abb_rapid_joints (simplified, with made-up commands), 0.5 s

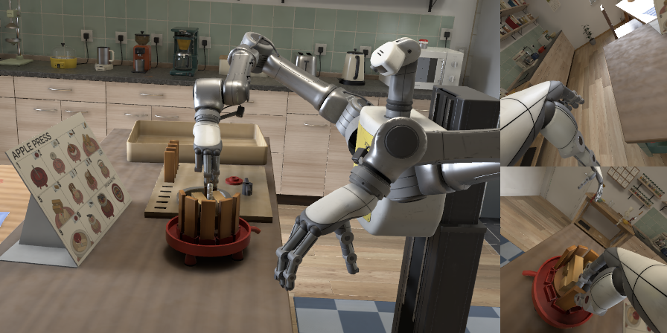R joints 110 53 -90 119 118 -38 -10, 522 34 161, 0 2 -100, 1 100 2, 6, tips 17 39 134, 25 61 135, 7 61 135, -11 47 60. L joints 75 146 -74 138 94 -51 38, 343 575 212, 0 0 -100, -94 -34 0, 104, tips 9 10 133, 25 -112 135, 6 -113 135, -11 -113 131. Torso joints 575. Camera 507 1340 625, -6 -95 -31, -100 4 6
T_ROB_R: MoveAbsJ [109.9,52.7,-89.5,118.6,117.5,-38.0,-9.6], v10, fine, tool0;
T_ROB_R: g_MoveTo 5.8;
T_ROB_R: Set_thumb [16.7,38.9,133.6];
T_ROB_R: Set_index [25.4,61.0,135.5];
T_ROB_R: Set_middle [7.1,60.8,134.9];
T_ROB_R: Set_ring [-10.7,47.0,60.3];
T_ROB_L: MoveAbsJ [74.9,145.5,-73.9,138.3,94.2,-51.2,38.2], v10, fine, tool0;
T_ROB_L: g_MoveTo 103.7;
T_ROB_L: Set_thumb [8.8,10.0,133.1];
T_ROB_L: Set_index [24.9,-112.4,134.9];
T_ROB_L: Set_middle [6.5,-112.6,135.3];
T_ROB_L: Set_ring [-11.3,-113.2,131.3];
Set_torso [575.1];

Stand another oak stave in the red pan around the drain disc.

T_ROB_R: MoveAbsJ [109.9,52.7,-89.7,118.6,117.4,-37.9,-9.6], v10, fine, tool0;
T_ROB_R: g_MoveTo 9.0;
T_ROB_R: Set_thumb [16.7,37.8,133.6];
T_ROB_R: Set_index [25.3,63.0,135.5];
T_ROB_R: Set_middle [7.1,62.9,135.1];
T_ROB_R: Set_ring [-10.7,47.1,60.3];
T_ROB_L: MoveAbsJ [74.8,145.5,-73.8,138.3,94.2,-51.2,38.2], v10, fine, tool0;
